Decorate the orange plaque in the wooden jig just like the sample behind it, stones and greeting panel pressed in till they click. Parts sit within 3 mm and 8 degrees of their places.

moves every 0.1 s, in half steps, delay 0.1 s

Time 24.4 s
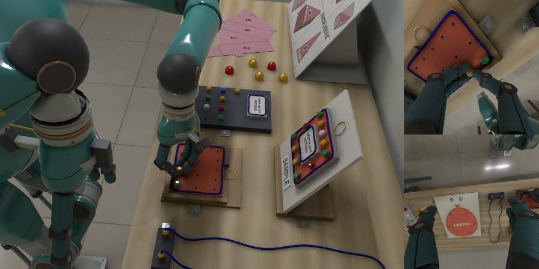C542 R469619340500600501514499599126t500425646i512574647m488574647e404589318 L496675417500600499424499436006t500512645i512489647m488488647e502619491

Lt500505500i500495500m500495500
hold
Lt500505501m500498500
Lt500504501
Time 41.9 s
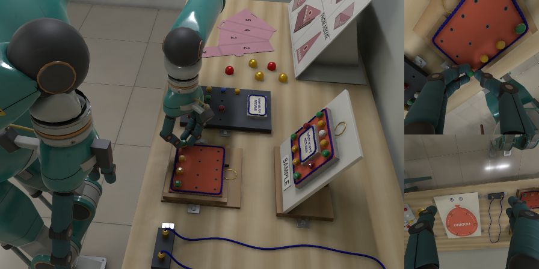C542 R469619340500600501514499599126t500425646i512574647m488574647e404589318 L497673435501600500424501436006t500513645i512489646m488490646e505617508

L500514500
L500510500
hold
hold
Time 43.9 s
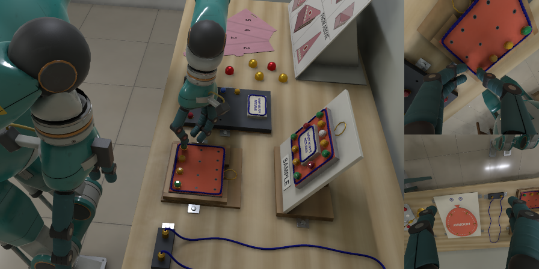C542 R469619341500600501514499599126t500425646i512574647m488574647e404589318 L502673438490599492424487436016t500517645i512484647m488484647e505620517

L500548500
L504544503t500504503
Lt500505505
L507542505t500506506
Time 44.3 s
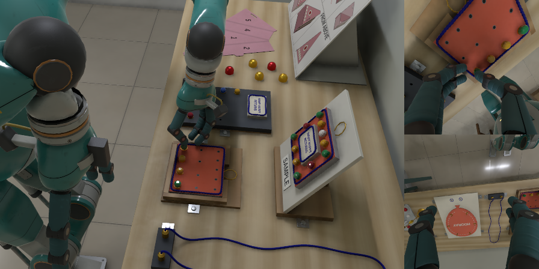C542 R468619341500600501514499599126t500425646i512574647m488574647e403589318 L501674438489599489424484437013t500514641i512484647m488484647e504622517

Lt500507506
L504522503511498491500t500507507
L504488503522498479500t500508507
L500472518521498477500t500507506
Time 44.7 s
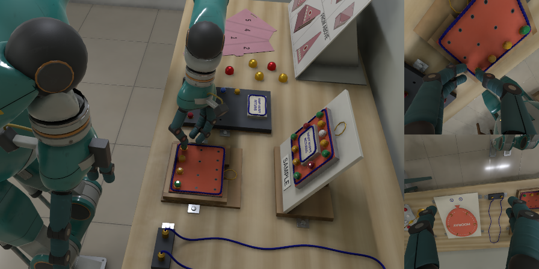C542 R468619341500600501514499599126t500425646i512574647m488574647e404589318 L501673438492599493424489436016t500516645i512484647m488484647e504621517

L496478549512500484500t500504502
L494490581503500494500t500498498
L494498599t500496497
L497504587t500496497
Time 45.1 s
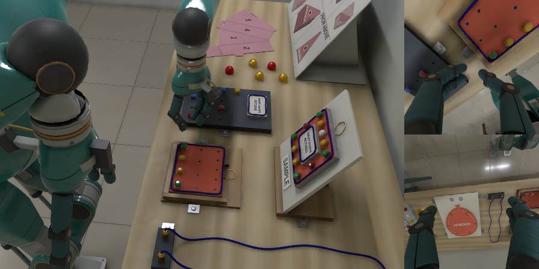C542 R469619340500600501514499599126t500425646i512574647m488574647e404589318 L501670451501600500424501435020t500521648i512484647m488484647e504616522

L497514559
L496522531
L498526512
L500524504
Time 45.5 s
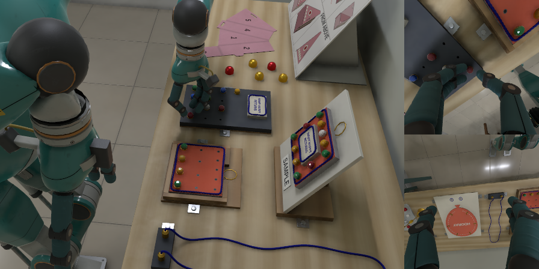C542 R469619340500600501514499599126t500425646i512574647m488574647e403589318 L500673462501600500424501435017t500517646i512484647m488484647e501616536

L502520500
L500514498
hold
hold
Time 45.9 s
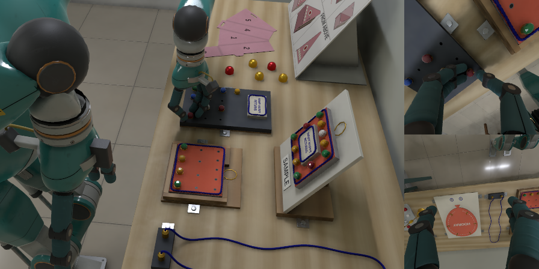C542 R469619340500600501514499599126t500425646i512574647m488574647e404589318 L500676462501600500423501436016t500517645i512483647m488484647e501619536

Lt500501500
hold
Lt500496500i500505500m500505500
hold
Li500505500
Lt500496500i500505500m500505500
Lt500496500i500505500m500505500
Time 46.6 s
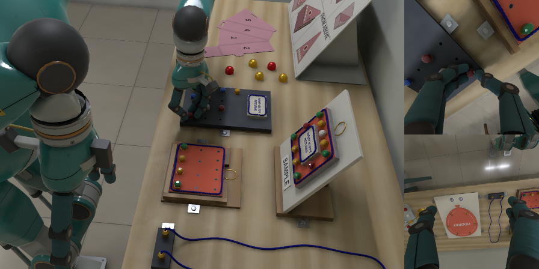C542 R469619340500600501514499599126t500425646i512574647m488574647e404589318 L500676462501600500423501436009t500514645i512487647m488488647e501619536

Lt500495500i500505500m500502500
Lt500501500i500503500m500499500
Lt500498499i500502499m500502499
Lm500503499
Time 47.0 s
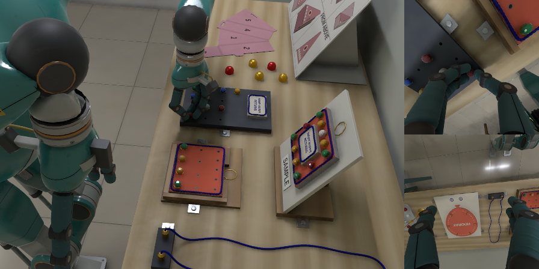C542 R469619340500600501514499599126t500425646i512574647m488574647e404589318 L500676462501600500423501436006t500513646i512491647m488489647e501619536

Li500501499
hold
hold
L500500502
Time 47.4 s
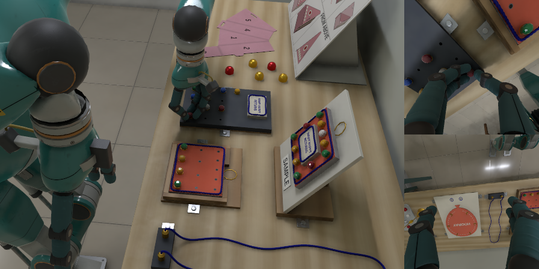C542 R469619340500600501514499599126t500425646i512574647m488574647e404589318 L500676462501600500423501436006t500513645i512491647m488489647e501619536

L500494502
L500486500
L500478500e502480498
L500472500
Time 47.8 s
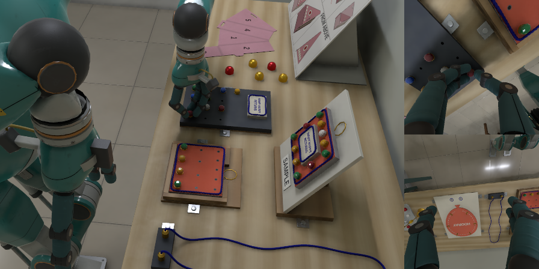C542 R469619340500600501514499599126t500425646i512574647m488574647e404589318 L500673463501600501424501436006t500513646i512491647m488489647e501617536

L500470500
L500480500
hold
hold
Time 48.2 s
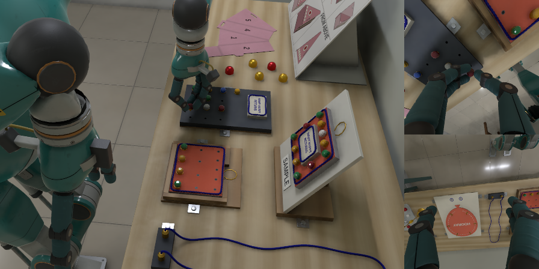C542 R469619340500600501514499599126t500425646i512574647m488574647e404589318 L500669463501600501424501436006t500513646i512491647m488489647e501614536

hold
L501498480
L504498455
L505498431
L507500414
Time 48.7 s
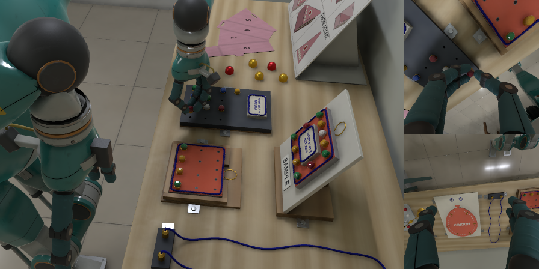C542 R469619340500600501514499599126t500425646i512574647m488574647e404589318 L501669458501600500424501436006t500513646i512491647m488489647e503614532

L508500406
L506500406
L506500406
L508500404
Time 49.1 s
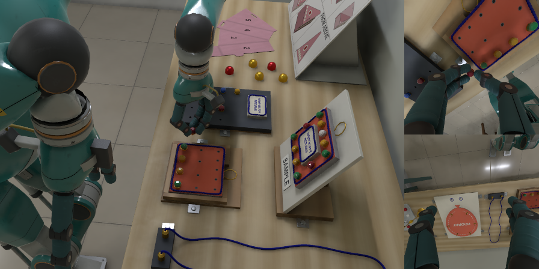C542 R469619340500600501514499599126t500425646i512574647m488574647e404589318 L502669438500600501424501436006t500513646i512491647m488489647e505615512

L508500404
L507500408
L506500421
L506500435500500498500
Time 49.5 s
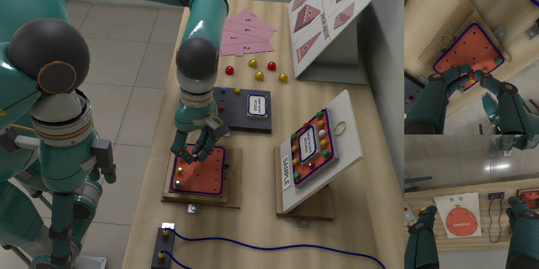C542 R469619340500600501514499599126t500425646i512574647m488574647e404589318 L504669418500600501424501435006t500513646i512491647m488489647e503615491

L503504457
L501510474
L502518488
L501522496
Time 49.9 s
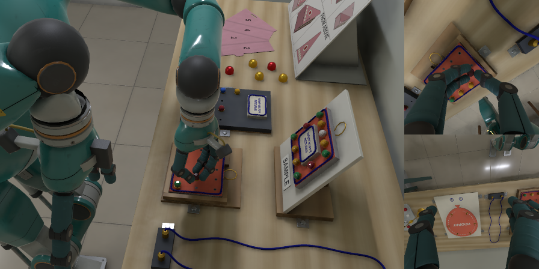C542 R469619340500600501514499599126t500425646i512574647m488574647e404589318 L505670407500600501424501435006t500513646i512491647m488489647e499614480

L500516502
hold
hold
hold
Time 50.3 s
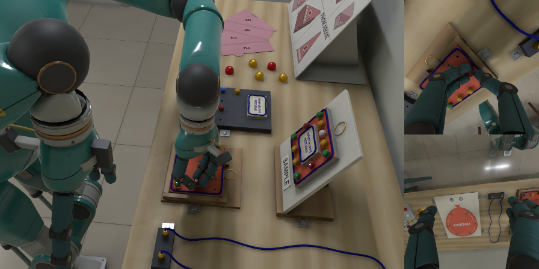C542 R469619340500600501514499599126t500425646i512574647m488574647e404589318 L505673407501600501424501435006t500513646i512491647m488489647e499616480

L500500500
L500502500
L500510500
L500514500
L500510500
hold
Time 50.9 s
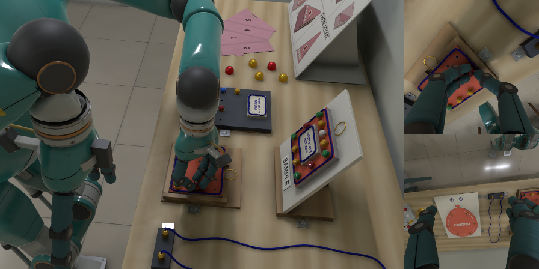C542 R469619340500600501514499599126t500425646i512574647m488574647e404589318 L505675407501600501424501435006t500513646i512491647m488489647e499617480

hold
Lt500499500i500501500m500501500
Lt500501500i500501500m500501500
Lt500502500i500498500m500498500
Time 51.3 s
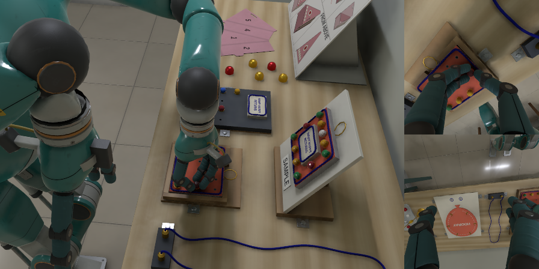C542 R469619340500600501514499599126t500425646i512574647m488574647e404589318 L505675407501600501424501435006t500513645i512490647m488489647e499617480

Lt500503500i500497500m500497500
Lt500505500i500495499m500496499
Li500496500m500496500
Lt500506501i500497500
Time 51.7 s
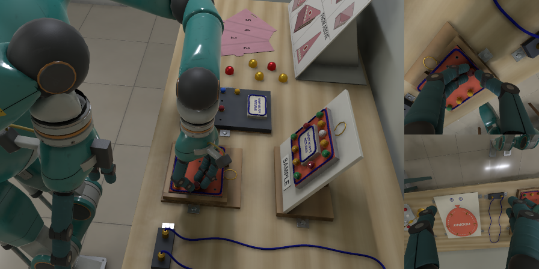C542 R469619340500600501514499599126t500425646i512574647m488574647e404589318 L505675407501600501424501435011t500515645i512487646m488486647e499617480

Lt500505501
L500494498t500505501
L500480498
L509476507495500507500t500500501i500498500m500499500
L525486521484500518500t500498500
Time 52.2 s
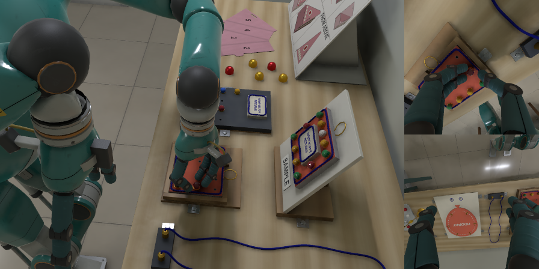C542 R469619340500600501514499599126t500425646i512574647m488574647e404589318 L505673407501600501424501435018t500520646i512485647m488484647e499616480

L527504525482500520500
L516514514
L502526502
L498540496t500499500
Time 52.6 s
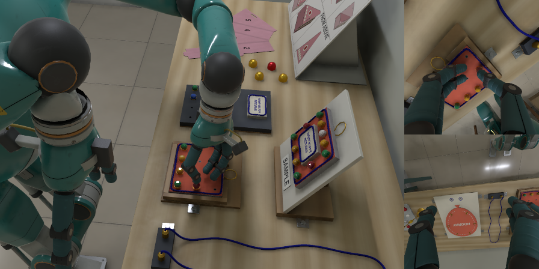C542 R469619341500600501514499599126t500425646i512574647m488574647e404589318 L509673411490599491424487436018t500518646i512483647m488483647e502619488

L500548500
L504546503
Lt500505504
hold
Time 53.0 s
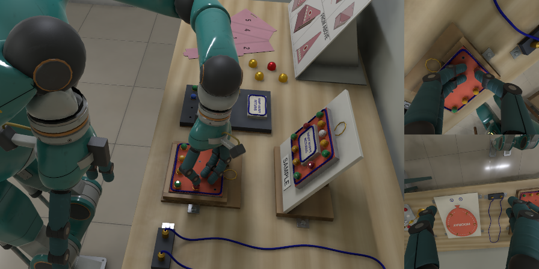C542 R468619341500600500514499599126t500425646i512574647m488574647e404589318 L508674409489599489424484437013t500514642i512483647m488483647e502621488

Lt500506505
L507522505513498490500t500507506
L504486503522498479500t500508506
L503472512521498477500t500506505
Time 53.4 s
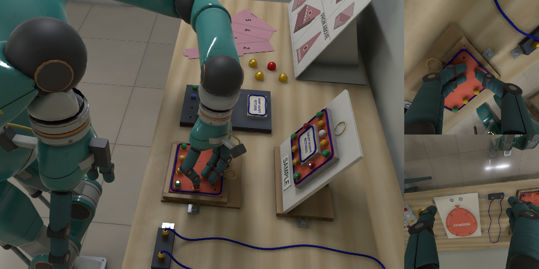C542 R468619341500600500514499599126t500425646i512574647m488574647e404589318 L508673410490599491424487436016t500516644i512483647m488483647e502620488

L504478530510500487500t500502502
L510490561t500497498
L515498585t500496497
L518500598
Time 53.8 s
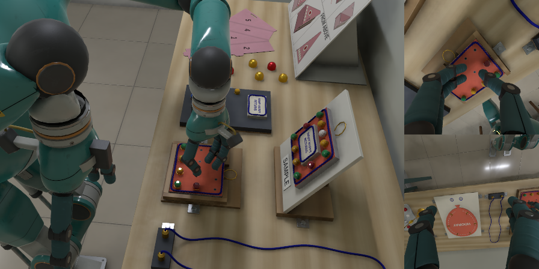C542 R469619340500600501514499599126t500425646i512574647m488574647e404589318 L510670420501600500423500436019t500520647i512483647m488483647e504615496

L517500601
L517500603
L517500603
L517502601
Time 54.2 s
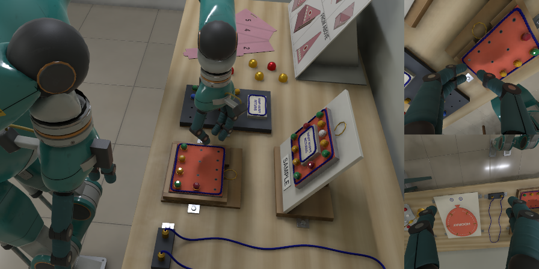C542 R469619340500600501514499599126t500425646i512574647m488574647e404589318 L514669439501600500424501436017t500518646i512483647m488483647e505615513

L517502601
L516500593
L514500579
L511506557
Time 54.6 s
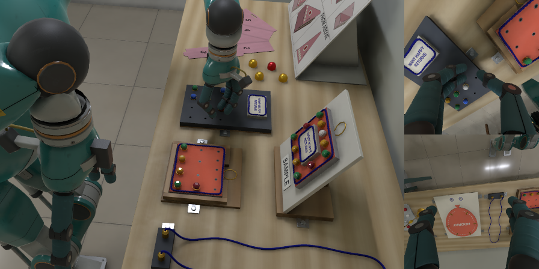C542 R469619340500600501514499599126t500425646i512574647m488574647e404589318 L517670461501600500424501436017t500518646i512483647m488483647e502615533

L507514537
L502520520
L501524508
L500524502
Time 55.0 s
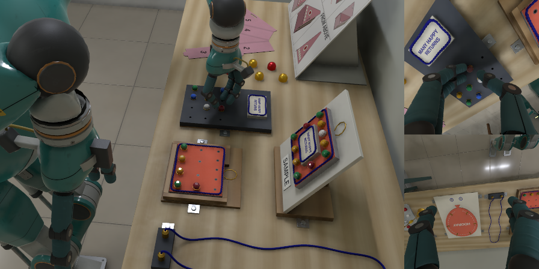C542 R469619340500600501514499599126t500425646i512574647m488574647e404589318 L518672470501600500423501436017t500518646i512483647m488483647e499615542

L500522498
L502514498
hold
L500504500
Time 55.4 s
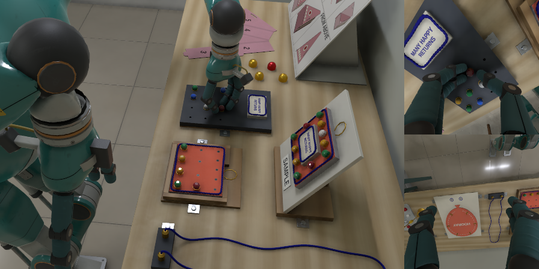C542 R469619340500600501514499599126t500425646i512574647m488574647e404589318 L519676470501600500424501436017t500518646i512483647m488484647e499617542

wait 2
Lt500495500i500505500m500505500
hold
Lt500495500i500505500m500506500
Lt500495500i500505500m500506500
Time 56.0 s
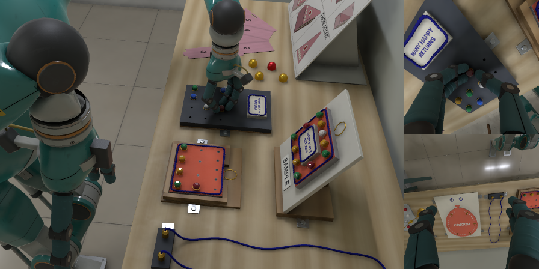C542 R469619340500600501514499599126t500425646i512574647m488574647e404589318 L519676470501600500423501436010t500514646i512487647m488487647e499617542

Lt500495500i500505500m500506500
Lt500497500i500505500m500506500
Lt500498499i500502499m500502499
Lt500497498
hold
Lt500497499
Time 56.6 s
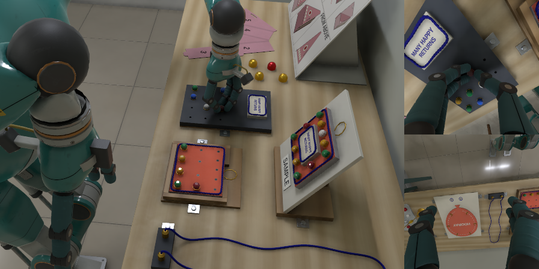C542 R469619340500600501514499599126t500425646i512574647m488574647e404589318 L519676470501600500423501436005t500513646i512490647m488490647e499617542

hold
hold
L500498500
L500494500e500488500
L500484500
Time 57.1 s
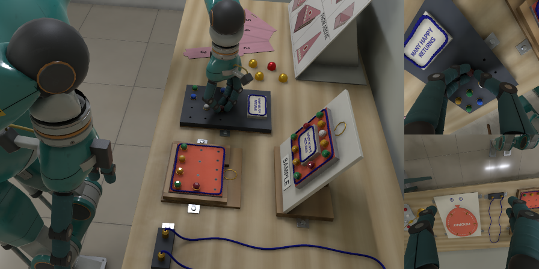C542 R469619340500600501514499599126t500425646i512574647m488574647e404589318 L519676470500600500423501436005t500512646i512490647m488490647e499617541

L500478500
L500474500
L500470502
L500480500
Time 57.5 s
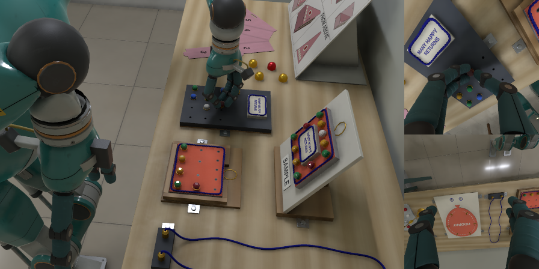C542 R469619340500600501514499599126t500425646i512574647m488574647e404589318 L519671470501600500423501436005t500512646i512490647m488490647e499613542

L500492500
hold
hold
L493500479
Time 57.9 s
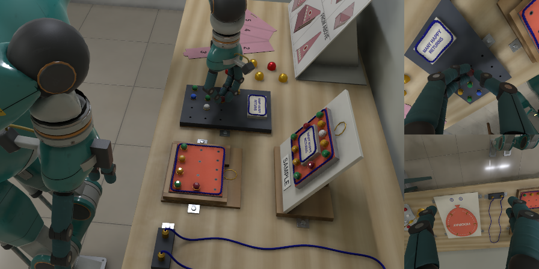C542 R469619340500600501514499599126t500425646i512574647m488574647e404589318 L519669470501600500423501436005t500512646i512490647m488490647e499613542

L484500456
L477500430
L471498411
L468500403
